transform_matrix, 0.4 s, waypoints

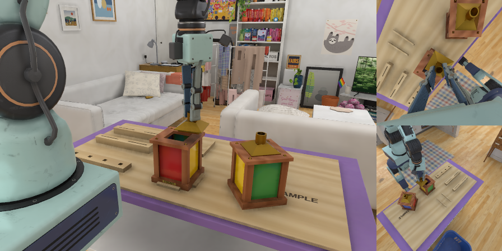R 417 -75 213, 0 -1 -100, -63 -78 1, 23. Base. Camera -166 -337 406, 85 40 -34, 42 -91 0
matrix: 0.778 -0.629 0.000 0.417 -0.629 -0.778 -0.010 -0.075 0.006 0.007 -1.000 0.213; gripper: 0.023
base: 0.000 0.000 0.000

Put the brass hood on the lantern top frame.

matrix: 0.713 -0.701 0.002 0.422 -0.701 -0.713 -0.003 -0.033 0.004 0.001 -1.000 0.195; gripper: 0.000
